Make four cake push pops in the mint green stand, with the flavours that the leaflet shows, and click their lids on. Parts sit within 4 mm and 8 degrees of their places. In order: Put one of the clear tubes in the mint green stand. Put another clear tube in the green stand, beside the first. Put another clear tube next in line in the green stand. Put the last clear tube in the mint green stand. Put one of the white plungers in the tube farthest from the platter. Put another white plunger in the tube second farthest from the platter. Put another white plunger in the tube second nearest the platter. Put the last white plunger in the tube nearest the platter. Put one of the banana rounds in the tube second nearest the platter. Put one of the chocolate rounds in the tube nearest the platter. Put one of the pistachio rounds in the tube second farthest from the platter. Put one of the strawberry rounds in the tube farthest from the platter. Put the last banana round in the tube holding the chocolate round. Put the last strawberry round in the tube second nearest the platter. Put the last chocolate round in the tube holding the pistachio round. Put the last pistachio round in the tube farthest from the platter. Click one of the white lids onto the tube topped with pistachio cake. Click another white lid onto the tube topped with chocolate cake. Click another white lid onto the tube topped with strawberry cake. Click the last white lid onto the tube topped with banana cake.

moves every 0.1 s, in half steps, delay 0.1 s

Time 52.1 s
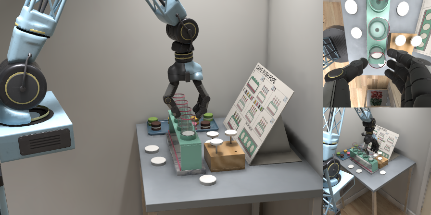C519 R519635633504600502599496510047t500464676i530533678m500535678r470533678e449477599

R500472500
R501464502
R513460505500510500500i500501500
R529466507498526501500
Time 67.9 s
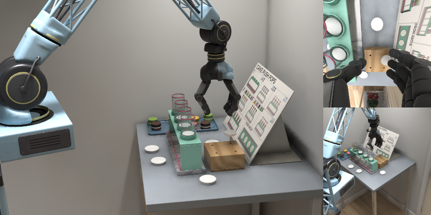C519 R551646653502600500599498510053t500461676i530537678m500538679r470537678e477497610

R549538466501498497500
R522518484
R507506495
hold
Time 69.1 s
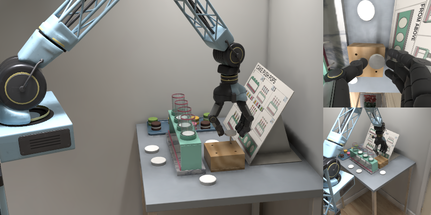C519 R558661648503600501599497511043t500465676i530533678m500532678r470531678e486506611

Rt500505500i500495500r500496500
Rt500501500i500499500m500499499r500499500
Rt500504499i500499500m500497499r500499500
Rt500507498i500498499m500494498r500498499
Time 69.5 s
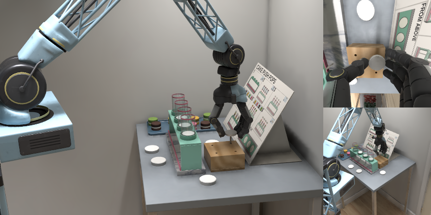C519 R558661648503600501599497511040t500467676i530529678m500530678r470528678e486506611

Rt500509497i500497499r500497499
R500492500t500510498i500496499m500492498r500495499
R500478500t500508498m500491498
R500454500m500490498e483476486
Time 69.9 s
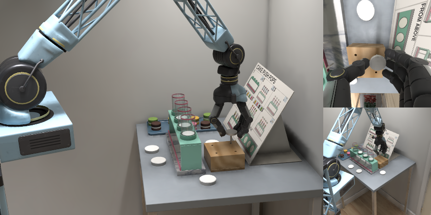C519 R558660648503600501599497511037t500470675i530526677m500531679r470524677e486505611

R499430498i500498500m500489498e472464479
R499408498e460456478
R498390501t500506499i500499500e452450479
R487386514t500505499m500491498e444448485
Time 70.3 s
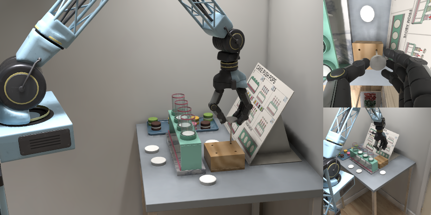C519 R558643648504600501599496511037t500470675i530524677m500531679r470523677e478497606

R466394532i500501500r500501500e439450495
R443410555t500504499m500492498
R427418573
R418428583i500501500
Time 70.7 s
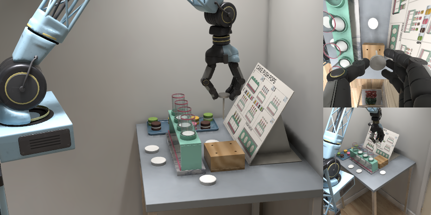C519 R548623658504600501599496510038t500470675i530525677m500531679r470524677e465487607

R413436587m500491498
R409448589
R408458591
R408472591
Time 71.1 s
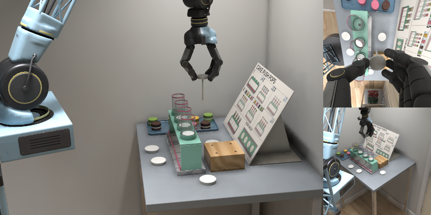C519 R528611678504600501599496511038t500470676i530525677m500531679r470524677e453481611

R411490588
R424504576
R442512557
R467510534500500500500m500490498
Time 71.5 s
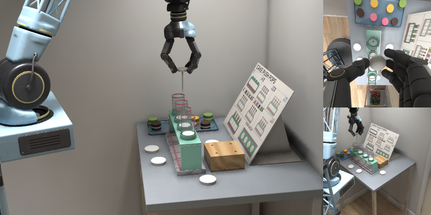C519 R515612691504600500599496511038t500470676i530525677m500531679r470524677e447480617

R487506514
R497500503
Rm500491498
hold
R499502498
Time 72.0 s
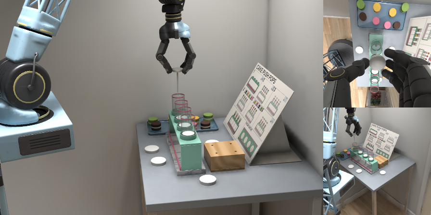C519 R513612693504600500599496510038t500469676i530525677m500531679r470524677e447481618

R500514500
R500530500
R500550500
R500562500501500497500
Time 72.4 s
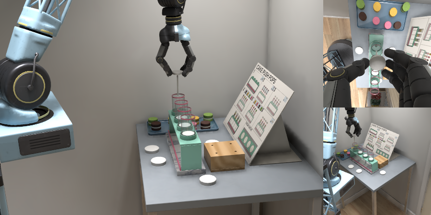C519 R513618693504600500599496511038t500469676i530525677m500531679r470524677e449482620

R498568501
R498564501
R500552500500500500500
R501540497t500504499m500493498
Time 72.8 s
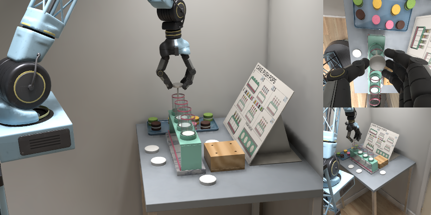C519 R513631693504600501599495511038t500469676i530525677m500531679r470524677e453486624

R499528498t500501500m500498500
R499522498t500499500m500501500
R500512500i500501500r500501500
R500504500t500499500i500502500m500501500r500502500
